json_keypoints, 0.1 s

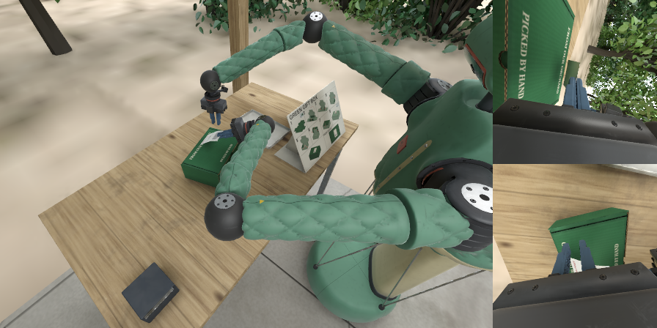R 906 -121 171, 0 0 -100, -100 1 0, 18. L 840 -31 176, 91 23 -33, 34 -1 94, 0. Base. Camera 450 651 843, 24 -62 -74, -94 -35 -1
{"right": {"points": [906.1, -121.8, 290.9, 925.7, -121.4, 171.0, 887.2, -121.1, 170.9]}, "left": {"points": [730.5, -59.3, 215.8, 843.6, -31.4, 185.5, 836.7, -31.3, 166.6]}, "base": [0.0, 0.0, 0.000]}

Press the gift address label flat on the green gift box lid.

{"right": {"points": [906.1, -119.8, 290.7, 925.7, -119.6, 170.7, 887.3, -119.3, 170.6]}, "left": {"points": [730.6, -59.0, 215.3, 843.7, -31.1, 184.9, 836.8, -31.0, 166.1]}, "base": [-0.1, 0.0, 0.000]}
